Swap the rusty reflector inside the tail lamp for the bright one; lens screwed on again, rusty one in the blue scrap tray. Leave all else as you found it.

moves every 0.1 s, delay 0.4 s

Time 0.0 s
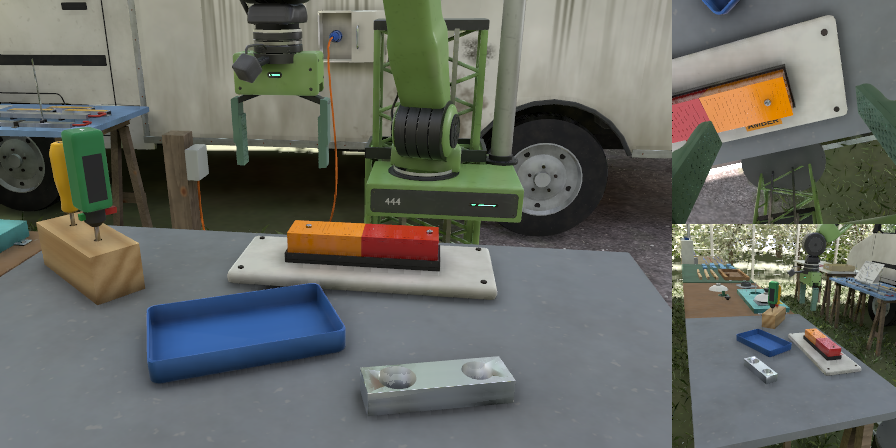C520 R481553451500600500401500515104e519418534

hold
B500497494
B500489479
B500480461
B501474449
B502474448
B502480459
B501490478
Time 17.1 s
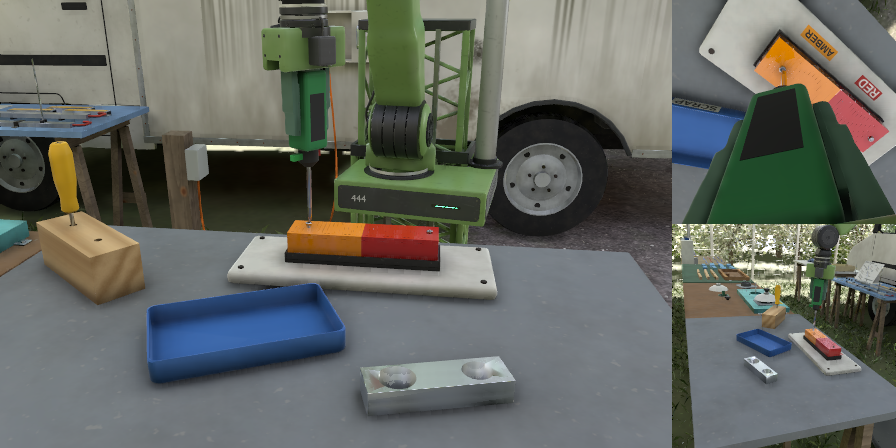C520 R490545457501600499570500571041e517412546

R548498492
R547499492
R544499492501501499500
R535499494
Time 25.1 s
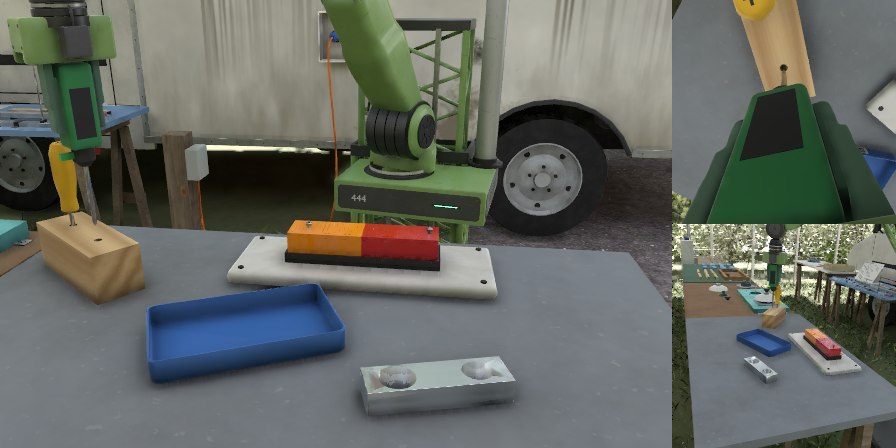C520 R416541443501600500570500571041e478430528

R501499500
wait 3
R500512499
R500526499
R500535499
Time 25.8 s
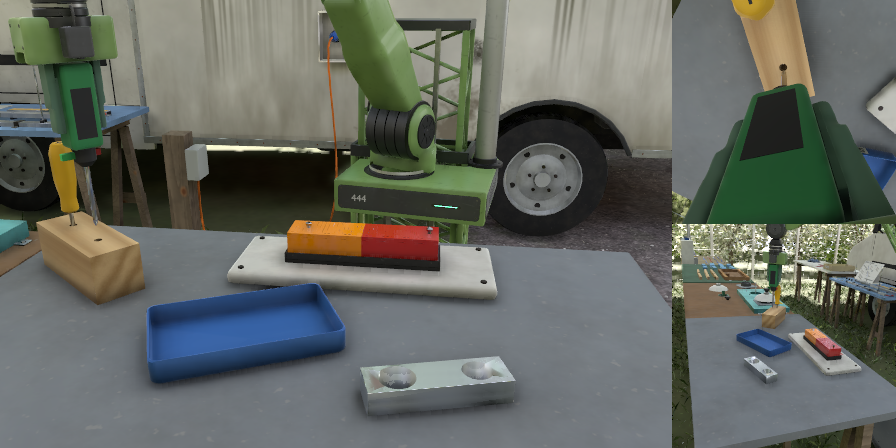C520 R416541443501600500570500571041e478430528

R500534500
R500530500
R500526500
R500516500
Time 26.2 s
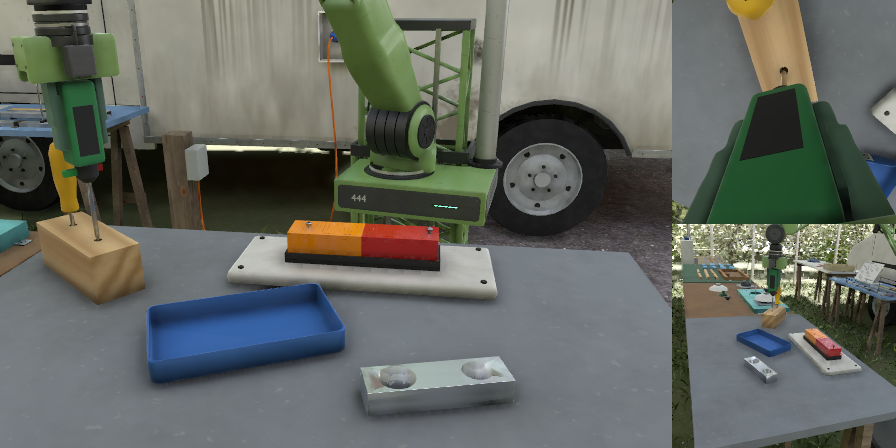C520 R416549443501600500570500571041e477431526

R500508500
hold
R500500500499500500500
hold
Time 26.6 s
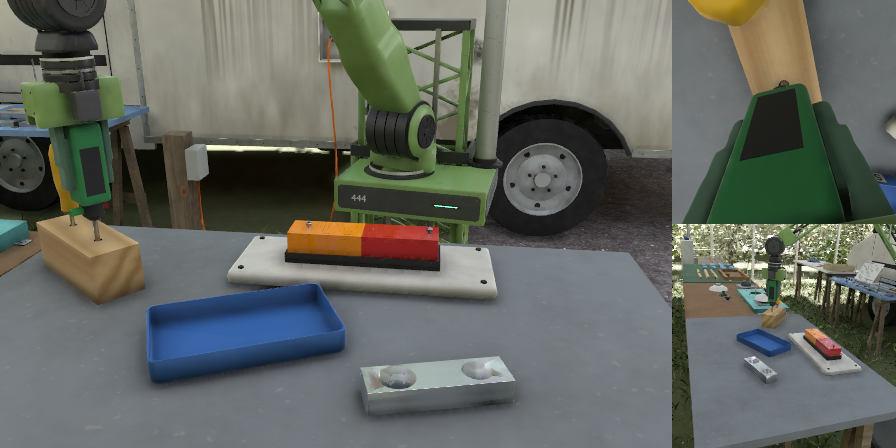C520 R416561443501600500570500571041e474436522

hold
R500500500500500500528
hold
hold
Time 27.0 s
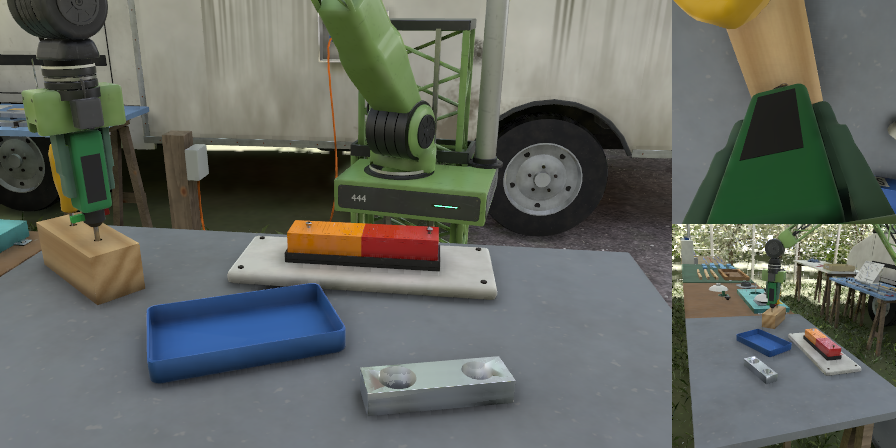C520 R416562443501600499570500571041e473436521

hold
hold
hold
hold
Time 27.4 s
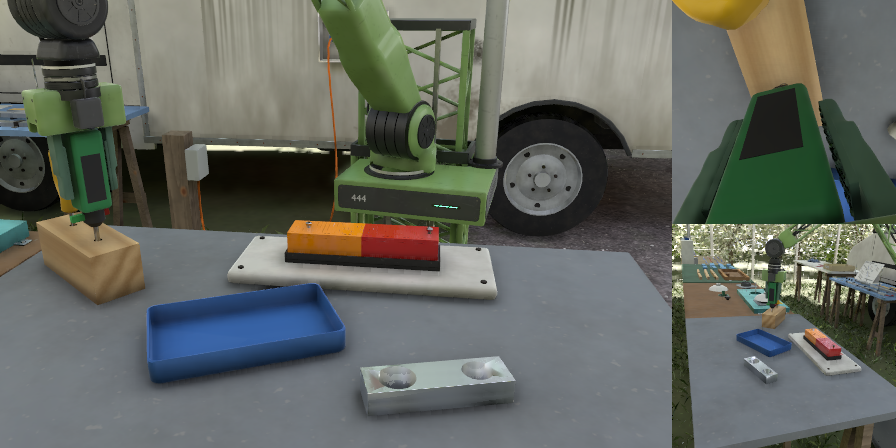C520 R416562443501600499570500571056e473436521

hold
R508498492
R515496482500500500534
R514494470501500499500
R503495464503500498500
R486498461504500497500
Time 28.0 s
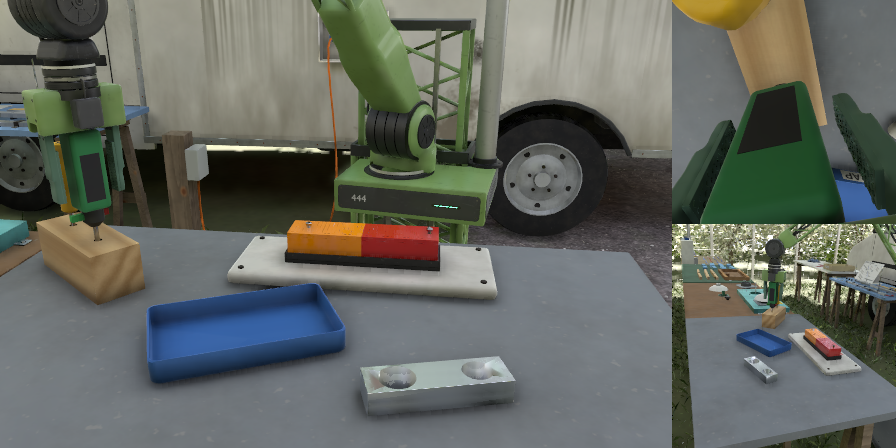C520 R416562443501600499571500571069e473436521

R472500464504500496500
R463504469504500495500
R462510477504500496500
R466520497503500497500
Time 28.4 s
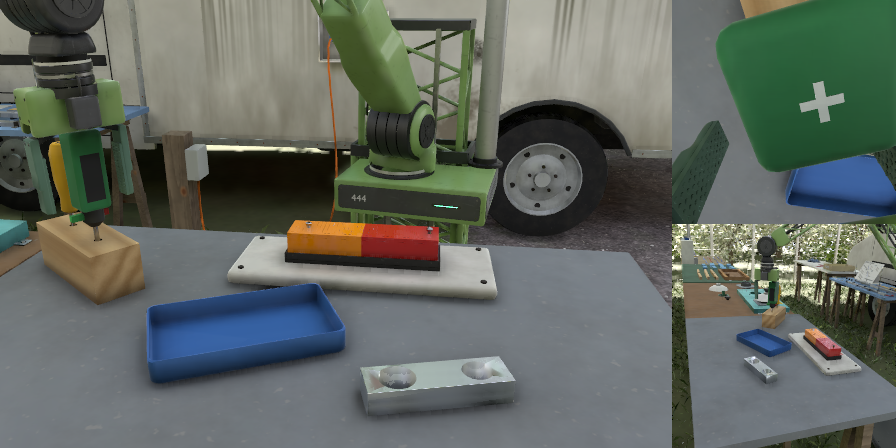C520 R420560432502600501570498571091e475440515

R473527515
R483525522
R494519518
R502509512
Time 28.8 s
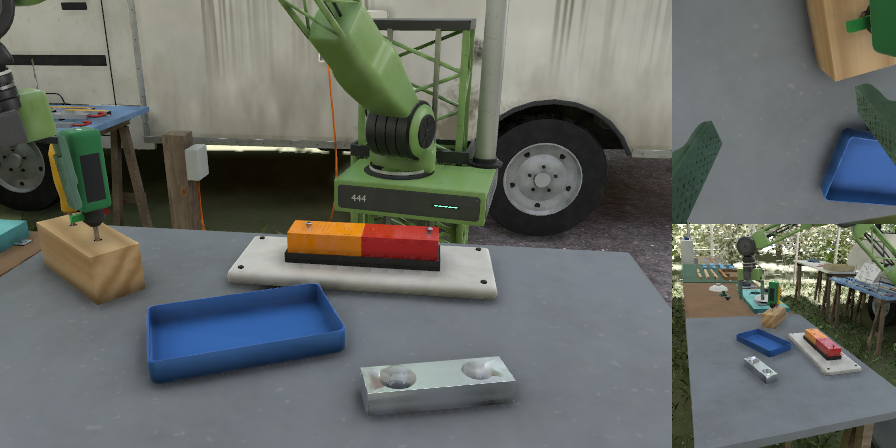C520 R407562418508599508570489571103e463456502

R505503508
R506500506
R505499506
R504499504
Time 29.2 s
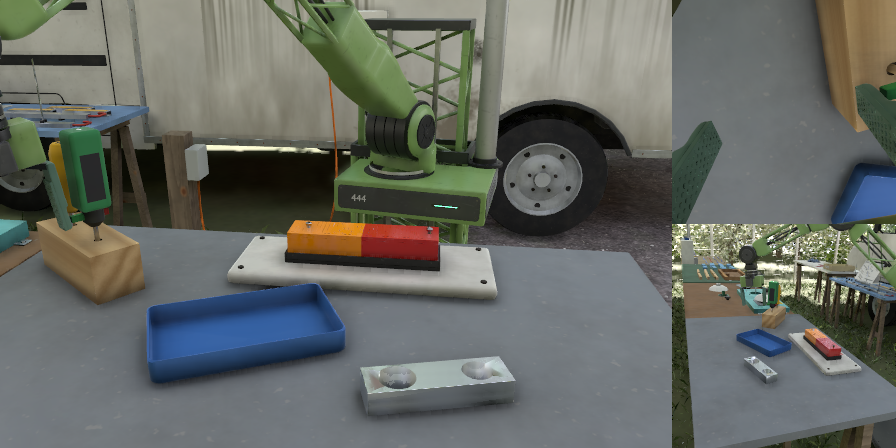C520 R400572426509599509570487571103e457460503

hold
hold
hold
R493496494
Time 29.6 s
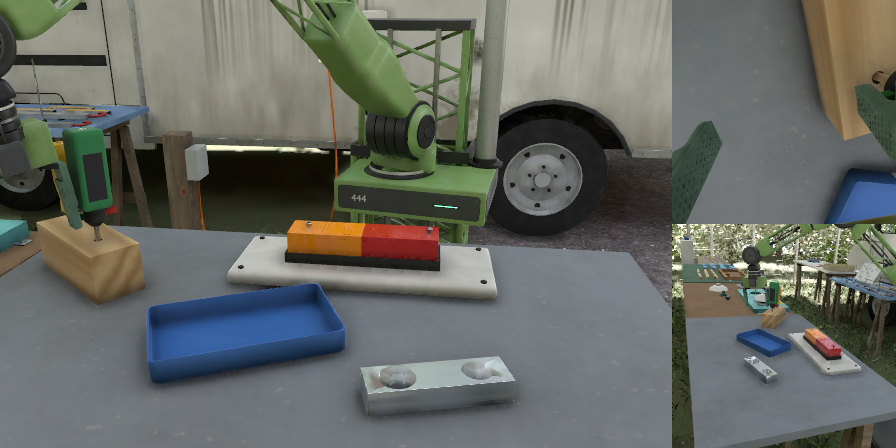C520 R402572428509599508570488571103e458457505

R487490488500500500471
R490474490500498500500
R497456497499495500500
R500444500498494501500
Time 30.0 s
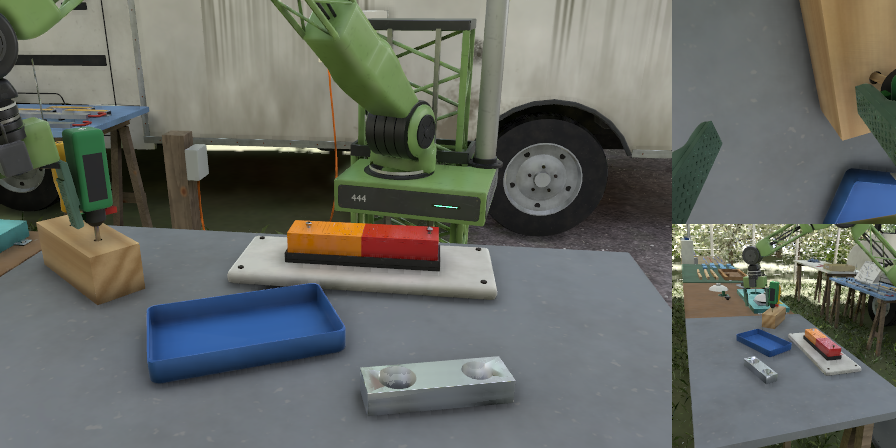C520 R402572428509599509570487571103e459457505

R500444500499494501500
R505445501499493500500
R512448503498493500500
R528462507498493501500
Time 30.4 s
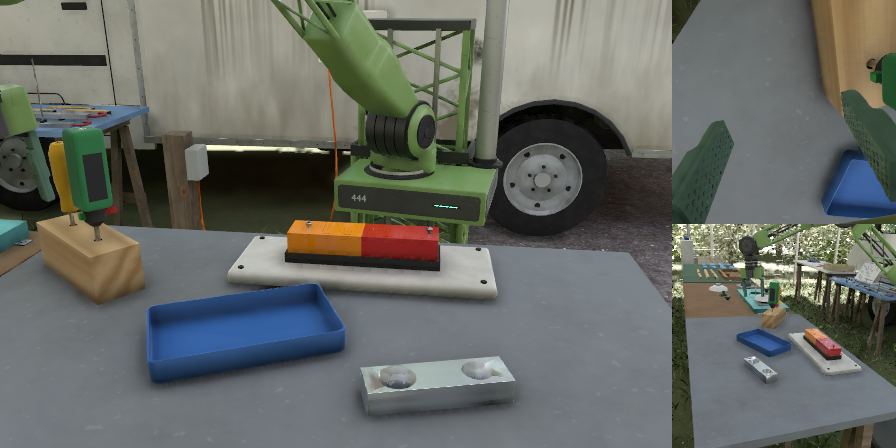C520 R398558425509599508567488574075e458457505

R543477510499493501500
R553488513499493501500
R554497514499494500500
R555500514499494500500
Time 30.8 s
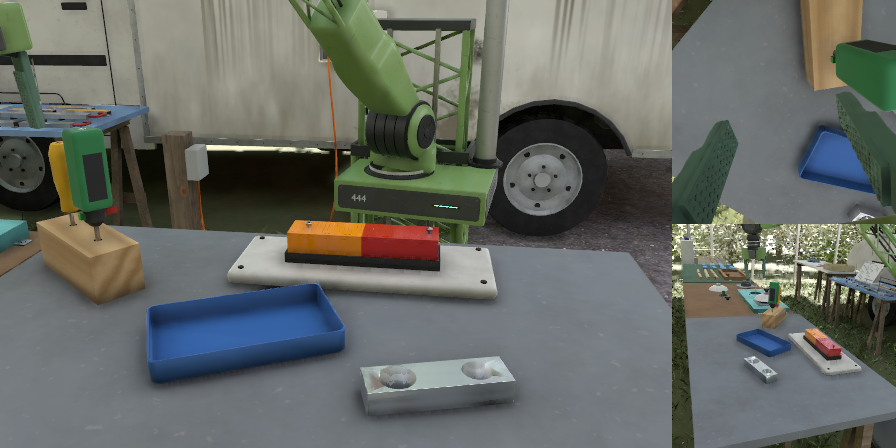C520 R400538426507600507560490579074e464448511

R555500514499494500500
R556499514499494500500
R555499514499494500500
R555501514499494500500
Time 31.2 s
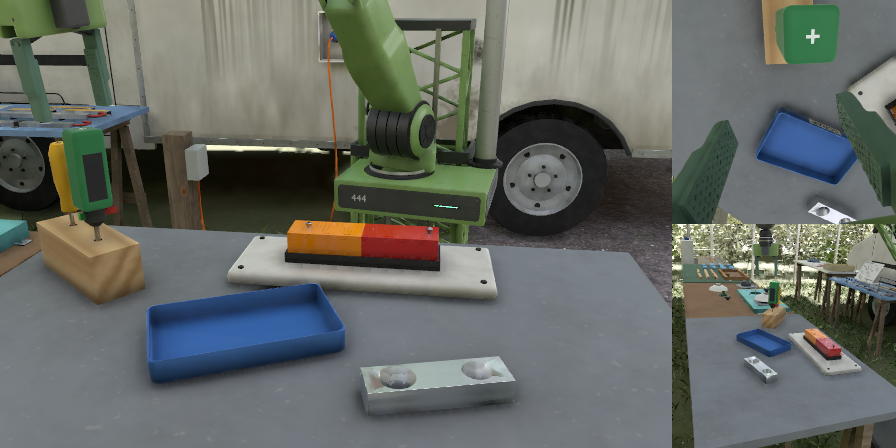C520 R424532432505600505551493586074e479435519

R555502514499494500500
R554508513499493500500
R551517513499493500500
R548526512499494500500
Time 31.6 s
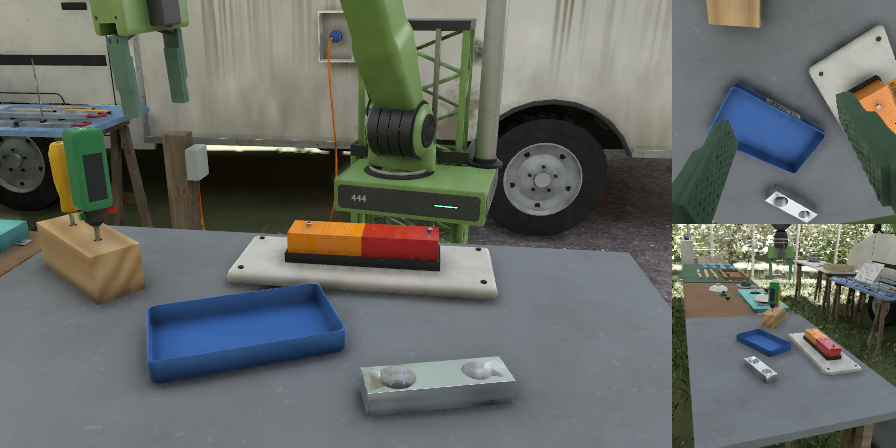C520 R447532438504600504543495590074e493425528

R545532511499494501500
R543536511499494501500
R541537511500494500500
R541536510499494500500
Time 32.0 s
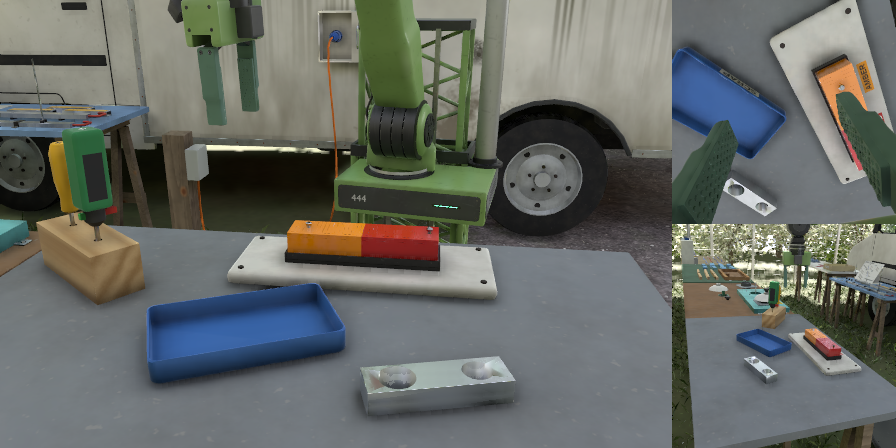C520 R470537444503600502534497594074e506418535

R542537510499494500500
R542536511499494501500
R539536510499494501500
R533529508499495500500
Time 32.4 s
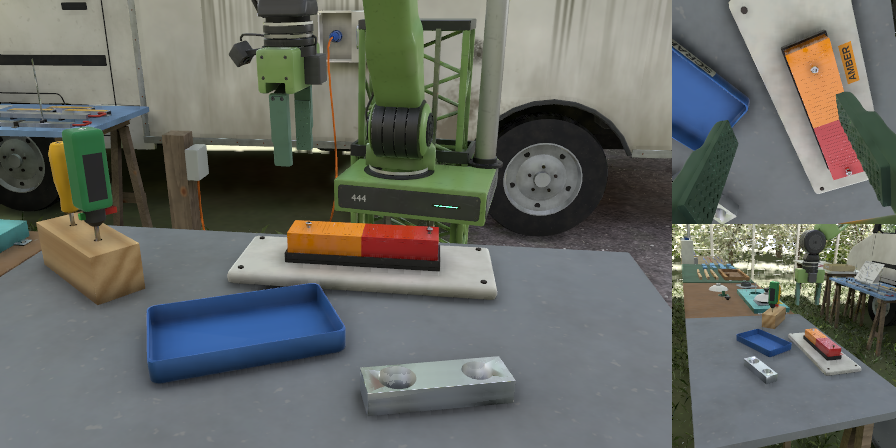C520 R486550448502600501527498596074e513417534

R524521506500497500500
R513511504500498500500
hold
hold
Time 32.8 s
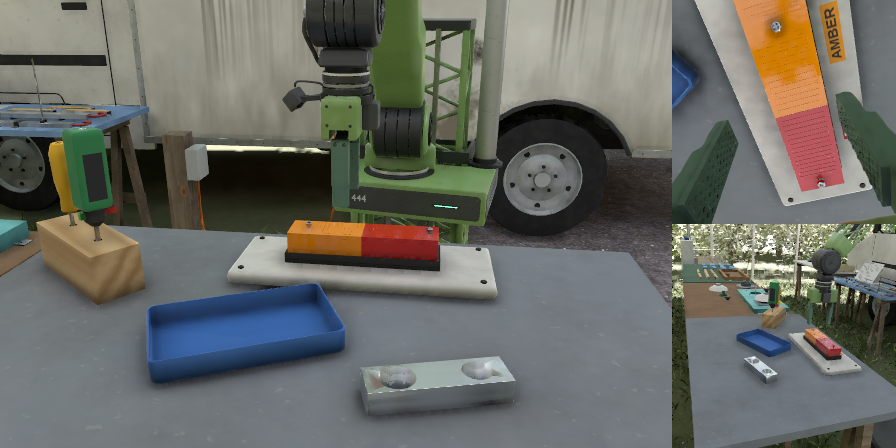C520 R505568453500600500517500599074e520418530

hold
hold
hold
hold
